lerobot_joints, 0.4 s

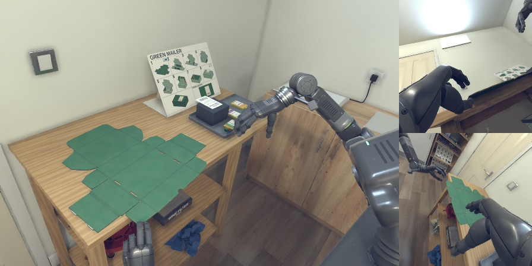R joints 94 56 -52 95 110 -80 -22, 509 -215 1044, 8 17 -98, 41 89 19, 96, tips 15 -12 123, 21 106 124, 4 106 125, -13 107 122, -28 104 102. L joints 36 65 -66 111 -103 -57 155, 509 215 866, 89 -43 -13, -12 5 -99, 32, tips 15 -23 124, 24 -70 125, 6 -70 126, -10 -40 66, -21 -39 59. Torso joints 181. Base. Camera 99 435 1531, 60 -57 -56, -64 -76 9
{"right_j1.pos": 94.5, "right_j2.pos": 56.2, "right_j3.pos": -51.7, "right_j4.pos": 95.2, "right_j5.pos": 110.0, "right_j6.pos": -80.3, "right_j7.pos": -22.5, "right_grip.pos": 100, "right_thumb_x.pos": 15.0, "right_thumb_y.pos": -12.1, "right_thumb_z.pos": 123.0, "right_index_x.pos": 21.1, "right_index_y.pos": 105.7, "right_index_z.pos": 124.2, "right_middle_x.pos": 4.0, "right_middle_y.pos": 106.4, "right_middle_z.pos": 125.3, "right_ring_x.pos": -12.5, "right_ring_y.pos": 106.8, "right_ring_z.pos": 121.6, "right_little_x.pos": -28.1, "right_little_y.pos": 104.4, "right_little_z.pos": 102.2, "left_j1.pos": 36.2, "left_j2.pos": 65.0, "left_j3.pos": -66.4, "left_j4.pos": 111.3, "left_j5.pos": -103.2, "left_j6.pos": -56.9, "left_j7.pos": 154.9, "left_grip.pos": 33, "left_thumb_x.pos": 14.5, "left_thumb_y.pos": -23.3, "left_thumb_z.pos": 123.9, "left_index_x.pos": 23.5, "left_index_y.pos": -69.7, "left_index_z.pos": 125.1, "left_middle_x.pos": 6.2, "left_middle_y.pos": -70.3, "left_middle_z.pos": 125.5, "left_ring_x.pos": -9.6, "left_ring_y.pos": -39.8, "left_ring_z.pos": 65.8, "left_little_x.pos": -21.4, "left_little_y.pos": -39.3, "left_little_z.pos": 59.5, "t1.pos": 180.8, "forward.pos": 0.0, "left.pos": 0.0, "turn_left.pos": 0.0}

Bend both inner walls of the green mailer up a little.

{"right_j1.pos": 94.5, "right_j2.pos": 56.1, "right_j3.pos": -51.7, "right_j4.pos": 95.1, "right_j5.pos": 109.9, "right_j6.pos": -80.3, "right_j7.pos": -22.5, "right_grip.pos": 100, "right_thumb_x.pos": 14.9, "right_thumb_y.pos": -12.0, "right_thumb_z.pos": 123.1, "right_index_x.pos": 21.1, "right_index_y.pos": 105.6, "right_index_z.pos": 124.3, "right_middle_x.pos": 3.9, "right_middle_y.pos": 106.3, "right_middle_z.pos": 125.3, "right_ring_x.pos": -12.6, "right_ring_y.pos": 106.7, "right_ring_z.pos": 121.6, "right_little_x.pos": -28.2, "right_little_y.pos": 104.3, "right_little_z.pos": 102.2, "left_j1.pos": 36.8, "left_j2.pos": 74.2, "left_j3.pos": -61.1, "left_j4.pos": 128.4, "left_j5.pos": -72.5, "left_j6.pos": -46.7, "left_j7.pos": 130.8, "left_grip.pos": 33, "left_thumb_x.pos": 14.6, "left_thumb_y.pos": -23.4, "left_thumb_z.pos": 123.9, "left_index_x.pos": 23.6, "left_index_y.pos": -69.7, "left_index_z.pos": 125.0, "left_middle_x.pos": 6.2, "left_middle_y.pos": -70.7, "left_middle_z.pos": 125.1, "left_ring_x.pos": -9.6, "left_ring_y.pos": -39.9, "left_ring_z.pos": 65.6, "left_little_x.pos": -21.1, "left_little_y.pos": -39.1, "left_little_z.pos": 59.4, "t1.pos": 180.8, "forward.pos": 0.1, "left.pos": -0.2, "turn_left.pos": 0.0}
